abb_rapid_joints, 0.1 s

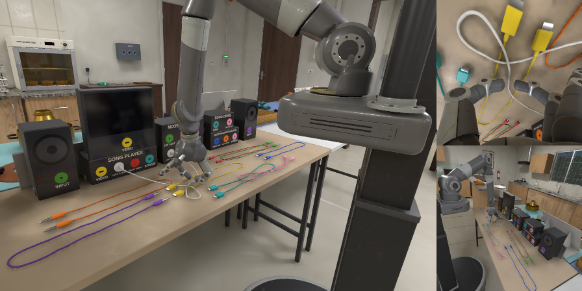R joints -15 53 -2 120 122 -14 -107, 487 41 15, 7 -20 -98, 99 10 5, 16, tips 0 -21 158, 30 123 158, 0 19 160, -30 123 159. Torso joints 867. Base. Camera -7 718 437, 47 -82 -32, -86 -51 4
MoveAbsJ [-15.2,53.5,-2.0,119.9,121.7,-14.0,-106.7], vmax, fine, tool0;
g_MoveTo 16.2;
Set_thumb [0.0,-20.6,157.6];
Set_index [30.3,123.2,158.4];
Set_middle [0.0,18.9,159.9];
Set_ring [-30.3,122.9,158.7];
Set_torso [867.1];
Set_base [0.0,0.0,0.0];

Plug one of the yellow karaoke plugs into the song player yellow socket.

MoveAbsJ [-16.6,55.3,-3.5,119.0,120.2,-12.2,-105.3], vmax, fine, tool0;
g_MoveTo 15.8;
Set_thumb [0.0,-20.5,157.7];
Set_index [30.3,125.2,156.7];
Set_middle [0.0,18.6,159.7];
Set_ring [-30.3,125.3,156.3];
Set_base [0.1,0.0,0.0];
